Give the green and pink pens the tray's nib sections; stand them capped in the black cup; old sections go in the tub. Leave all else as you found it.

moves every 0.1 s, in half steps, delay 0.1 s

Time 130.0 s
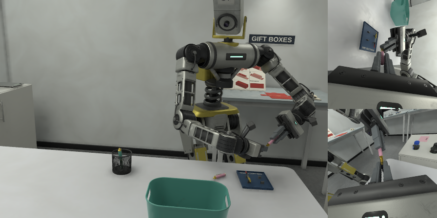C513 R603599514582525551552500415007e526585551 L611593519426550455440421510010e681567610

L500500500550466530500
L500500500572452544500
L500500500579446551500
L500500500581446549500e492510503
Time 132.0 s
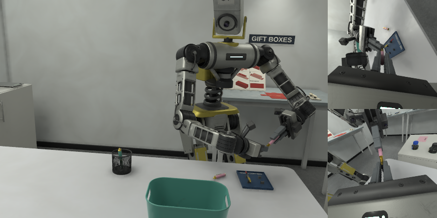C513 R603599514583526550551500414007e526585551 L611593520426550456538586534010e676572611

L504502496579442548500e486514506
L504502496579444548500
L503502497579444548500
L503502497579442548500
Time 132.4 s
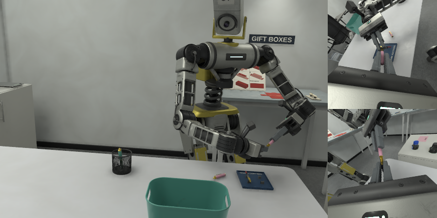C513 R603599514583526550552500414007e526585551 L611593519426550456486553583010e674575612

L503502497581444549500
L503502497581444549500
L503502500581444549500
L506500503562456537500
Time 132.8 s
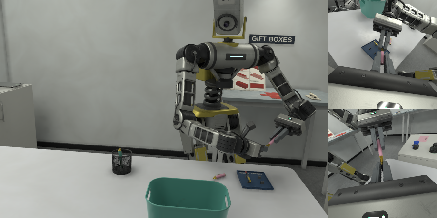C513 R603599514583526550552500414007e526585551 L611593519426550455439479577010e671577613

L511494506531478517500
L513494507
hold
L501500501500500500500
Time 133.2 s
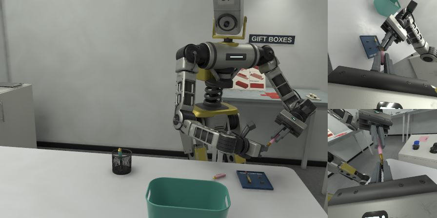C513 R603599514583526550552500415007e526585552 L613592520427550455433457560010e671577614

hold
hold
R496502499
R492506494
R483512489
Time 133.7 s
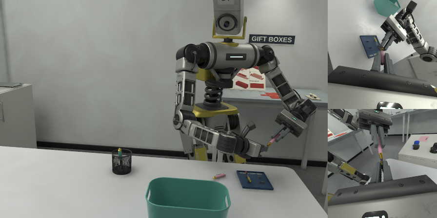C513 R603599514582526550552500415007e526585551 L613592520426550455433456560010e671577614

R475516483
R466522480
R460524475
R463522463500506503500
